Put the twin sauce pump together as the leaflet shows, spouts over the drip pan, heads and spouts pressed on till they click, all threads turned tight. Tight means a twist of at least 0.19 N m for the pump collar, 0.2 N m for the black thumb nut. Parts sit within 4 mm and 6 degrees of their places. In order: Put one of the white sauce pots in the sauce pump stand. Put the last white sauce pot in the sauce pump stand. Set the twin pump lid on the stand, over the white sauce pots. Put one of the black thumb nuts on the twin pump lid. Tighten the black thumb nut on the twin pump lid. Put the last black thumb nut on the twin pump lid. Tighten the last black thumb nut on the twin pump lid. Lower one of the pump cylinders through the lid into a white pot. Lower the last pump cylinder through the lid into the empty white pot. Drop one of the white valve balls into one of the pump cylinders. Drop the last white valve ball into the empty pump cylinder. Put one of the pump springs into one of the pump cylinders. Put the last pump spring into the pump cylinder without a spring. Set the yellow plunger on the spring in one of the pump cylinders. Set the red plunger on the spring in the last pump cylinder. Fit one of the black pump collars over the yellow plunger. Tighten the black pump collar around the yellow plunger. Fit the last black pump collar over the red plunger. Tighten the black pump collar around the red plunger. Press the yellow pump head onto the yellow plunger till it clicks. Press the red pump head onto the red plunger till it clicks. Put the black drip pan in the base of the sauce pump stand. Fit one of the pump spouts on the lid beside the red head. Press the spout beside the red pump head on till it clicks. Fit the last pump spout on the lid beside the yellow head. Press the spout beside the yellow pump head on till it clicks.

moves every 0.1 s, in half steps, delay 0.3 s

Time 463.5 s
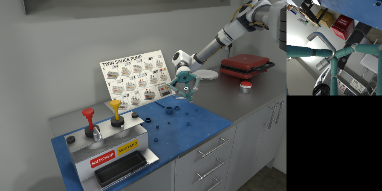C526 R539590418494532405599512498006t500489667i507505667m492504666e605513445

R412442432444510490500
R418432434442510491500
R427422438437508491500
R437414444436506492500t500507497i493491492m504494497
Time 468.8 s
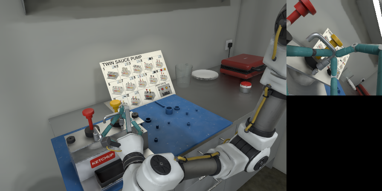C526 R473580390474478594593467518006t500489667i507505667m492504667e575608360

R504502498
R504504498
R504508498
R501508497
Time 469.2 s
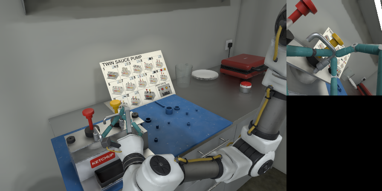C526 R474581389474479594593467518006t500489667i507505667m492504667e576608357

R501508497
R501506497
hold
R504500498
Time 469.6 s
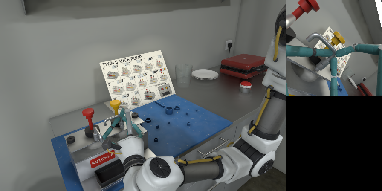C526 R474583390474479594593467518006t500489667i507505667m492504667e577608357

hold
hold
hold
hold
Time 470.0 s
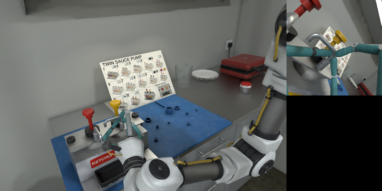C526 R474584390474479594593467518006t500489667i507505667m492504667e577608356

hold
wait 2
Rt500503499i498497498m501498499
Rt500500499i499500500m501500500
Rt500499500i501500500m499500500
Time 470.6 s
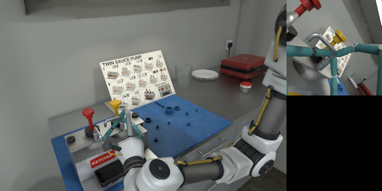C526 R474584390474479594593467518006t500489667i507505667m492504667e577608356

Rt500498500i502501500m498501500
Rt500498500m497501500
Rt500497500i503502500m497501500
Rt500495500i506503500m495503500
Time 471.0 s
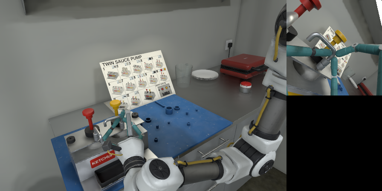C526 R474584390474479594593467518009t500487668i508505668m491505667e577608356

hold
hold
hold
R503498496i501500500
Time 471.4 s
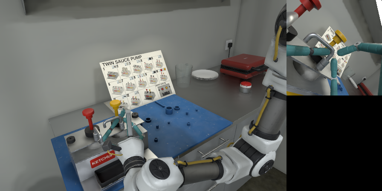C526 R474584390474479594593467518019t500482668i513508668m486507667e577608356

hold
R504498494
R504496489
R505496484t500501500
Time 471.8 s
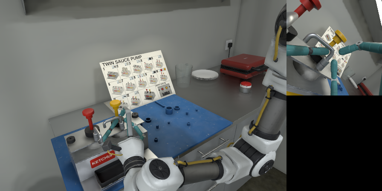C526 R474584389474479594593467518023t500481668i515509668m485508667e577608356

R508496476
R512496470
R513494464
R518492473509490496500
